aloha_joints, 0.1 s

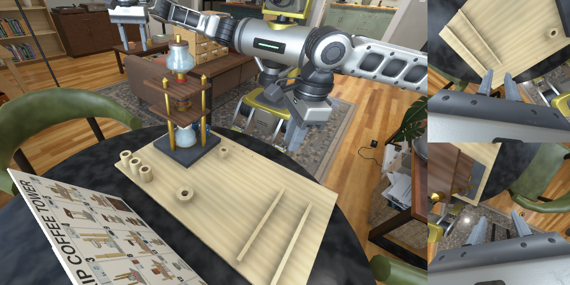R joints 118 69 -89 99 -75 115 -8, 385 -370 1104, -1 0 -100, 66 -75 0, 52. L joints 100 58 -86 116 -79 99 10, 384 232 1003, 0 0 -100, -75 -66 0, 26. Torso joints 376. Base. Camera 792 312 1296, -61 -47 -64, -64 77 4
[1.753, 1.019, -1.500, 2.026, -1.384, 1.725, 0.173, 0.23, 2.060, 1.212, -1.561, 1.730, -1.310, 2.009, -0.142, 0.48, 0.376, 0.000, 0.000, 0.000]

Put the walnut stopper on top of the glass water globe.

done
